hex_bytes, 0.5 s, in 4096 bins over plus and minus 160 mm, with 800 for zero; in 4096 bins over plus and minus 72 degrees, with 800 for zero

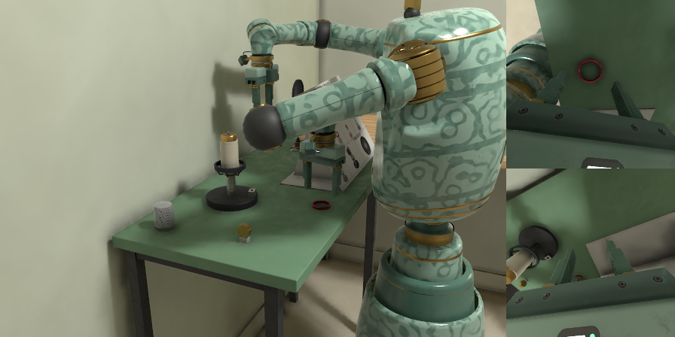R 20 308 1450, 0 100 -1, 58 1 82, 53. L 164 474 1196, 0 100 1, -76 -1 65, 75. Base. Camera 528, -1 33 94, 100 3 0

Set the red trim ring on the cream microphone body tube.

8008008008008008008508127E38F6800800800517800800800
